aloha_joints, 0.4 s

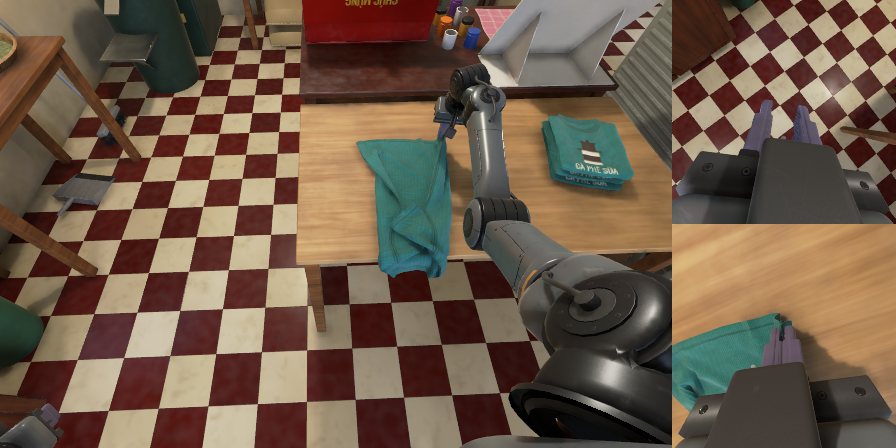R joints 25 39 49 58 -21 -84 23, 401 -821 850, 15 -27 -95, -87 -49 0, 4. L joints 14 7 -13 118 28 -96 -20, 555 223 933, 57 -2 -82, -10 -99 -5, 28. Torso joints 378. Base. Head -52 58. Camera 202 -54 1497, 33 -42 -85, -79 -62 0
[0.240, 0.123, -0.226, 2.052, 0.487, -1.670, -0.341, 0.30, 0.435, 0.673, 0.860, 1.012, -0.360, -1.474, 0.399, 0.04, 0.378, 0.000, 0.000, 0.000, -0.908, 1.011]

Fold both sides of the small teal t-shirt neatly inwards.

[0.240, 0.122, -0.225, 2.052, 0.487, -1.670, -0.342, 0.30, 0.446, 0.646, 0.831, 1.030, -0.376, -1.448, 0.385, 0.06, 0.378, 0.000, 0.000, 0.000, -0.908, 1.011]
